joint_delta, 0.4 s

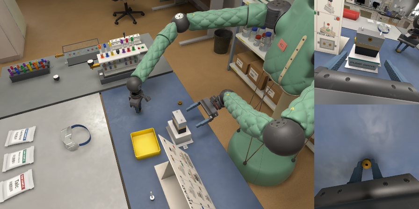R joints 85 28 -103 71 90 -73 -104, 948 -163 816, 0 0 -100, 54 84 0, 25. L joints 95 31 -127 130 6 -95 123, 688 79 919, 93 7 -36, 7 -100 0, 110. Torso joints 683. Camera 1017 800 1863, -13 -67 -73, -96 26 -6

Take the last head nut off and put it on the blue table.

R500501500501501500500532
